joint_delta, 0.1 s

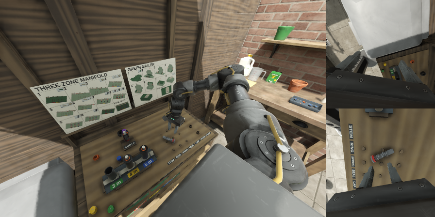R joints 99 63 -119 109 -64 5 33, 430 -414 115, -4 15 -99, 98 20 -1, 39. L joints 141 46 -132 121 -72 27 -151, 440 353 346, 0 0 -100, 80 -60 0, 110. Torso joints 816. Base. Camera 114 -57 692, 58 -51 -64, -66 -75 0

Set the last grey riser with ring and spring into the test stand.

R502456471438514579300500 L501500500499499502498500 T499
